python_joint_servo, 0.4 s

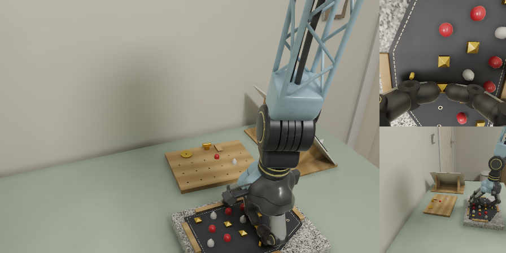R joints 16 42 -2 125 16 6 -20, 583 -168 45, 13 -4 -99, 96 -23 14, 6, tips 0 -16 158, 30 95 176, 0 13 160, -30 95 176. Torso joints 594. Camera 204 274 640, 71 -49 -52, -57 -82 0
arm.servo_j([0.288, 0.729, -0.031, 2.182, 0.278, 0.098, -0.355])
arm.gripper.move(0.006)
arm.move_thumb(0.000, -0.016, 0.158)
arm.move_index(0.030, 0.095, 0.176)
arm.move_middle(0.000, 0.013, 0.160)
arm.move_ring(-0.030, 0.095, 0.176)
torso.move(0.594)

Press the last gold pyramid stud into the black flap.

arm.servo_j([0.314, 0.748, -0.005, 2.190, 0.277, 0.051, -0.363])
arm.gripper.move(0.000)
arm.move_thumb(0.000, -0.006, 0.152)
arm.move_middle(0.000, -0.003, 0.151)
